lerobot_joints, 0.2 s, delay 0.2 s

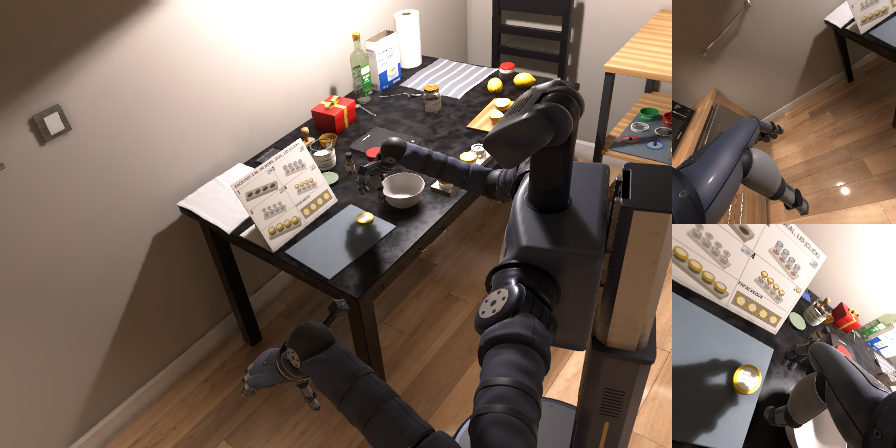R joints 27 42 -9 97 23 -88 39, 580 -434 836, 0 0 -100, 86 -52 0, 66, tips 15 6 124, 24 87 125, 6 88 125, -10 40 66, -21 39 60. L joints 47 99 -31 121 93 -65 19, 430 399 1028, 0 0 -100, -99 17 0, 96, tips 15 12 123, 21 -106 124, 4 -106 125, -13 -107 122, -28 -104 102. Torso joints 618. Base. Camera -2 894 1875, 38 -69 -61, -92 -37 -15
{"right_j1.pos": 27.4, "right_j2.pos": 41.9, "right_j3.pos": -9.3, "right_j4.pos": 97.0, "right_j5.pos": 22.6, "right_j6.pos": -87.6, "right_j7.pos": 38.7, "right_grip.pos": 69, "right_thumb_x.pos": 15.3, "right_thumb_y.pos": 6.1, "right_thumb_z.pos": 124.3, "right_index_x.pos": 24.0, "right_index_y.pos": 87.5, "right_index_z.pos": 125.1, "right_middle_x.pos": 6.0, "right_middle_y.pos": 87.5, "right_middle_z.pos": 125.2, "right_ring_x.pos": -9.9, "right_ring_y.pos": 40.0, "right_ring_z.pos": 66.4, "right_little_x.pos": -21.0, "right_little_y.pos": 38.6, "right_little_z.pos": 59.9, "left_j1.pos": 47.3, "left_j2.pos": 99.2, "left_j3.pos": -30.9, "left_j4.pos": 121.5, "left_j5.pos": 92.9, "left_j6.pos": -65.4, "left_j7.pos": 18.6, "left_grip.pos": 100, "left_thumb_x.pos": 15.1, "left_thumb_y.pos": 12.0, "left_thumb_z.pos": 123.1, "left_index_x.pos": 21.1, "left_index_y.pos": -105.7, "left_index_z.pos": 124.2, "left_middle_x.pos": 4.0, "left_middle_y.pos": -106.2, "left_middle_z.pos": 125.3, "left_ring_x.pos": -12.5, "left_ring_y.pos": -106.9, "left_ring_z.pos": 121.6, "left_little_x.pos": -28.1, "left_little_y.pos": -104.4, "left_little_z.pos": 102.2, "t1.pos": 618.5, "forward.pos": 0.0, "left.pos": 0.0, "turn_left.pos": 0.0}

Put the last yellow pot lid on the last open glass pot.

{"right_j1.pos": 29.5, "right_j2.pos": 37.2, "right_j3.pos": -14.0, "right_j4.pos": 92.4, "right_j5.pos": 18.8, "right_j6.pos": -84.0, "right_j7.pos": 39.0, "right_grip.pos": 69, "right_thumb_x.pos": 15.5, "right_thumb_y.pos": 6.2, "right_thumb_z.pos": 124.3, "right_index_x.pos": 24.0, "right_index_y.pos": 87.3, "right_index_z.pos": 125.1, "right_middle_x.pos": 5.9, "right_middle_y.pos": 87.5, "right_middle_z.pos": 125.2, "right_ring_x.pos": -9.9, "right_ring_y.pos": 39.9, "right_ring_z.pos": 66.3, "right_little_x.pos": -20.7, "right_little_y.pos": 38.6, "right_little_z.pos": 59.9, "left_j1.pos": 47.3, "left_j2.pos": 99.2, "left_j3.pos": -30.9, "left_j4.pos": 121.5, "left_j5.pos": 93.0, "left_j6.pos": -65.4, "left_j7.pos": 18.6, "left_grip.pos": 100, "left_thumb_x.pos": 15.1, "left_thumb_y.pos": 12.0, "left_thumb_z.pos": 123.1, "left_index_x.pos": 21.1, "left_index_y.pos": -105.7, "left_index_z.pos": 124.2, "left_middle_x.pos": 4.0, "left_middle_y.pos": -106.2, "left_middle_z.pos": 125.3, "left_ring_x.pos": -12.5, "left_ring_y.pos": -106.9, "left_ring_z.pos": 121.5, "left_little_x.pos": -28.1, "left_little_y.pos": -104.4, "left_little_z.pos": 102.2, "t1.pos": 618.6, "forward.pos": 0.0, "left.pos": -0.1, "turn_left.pos": 0.0}
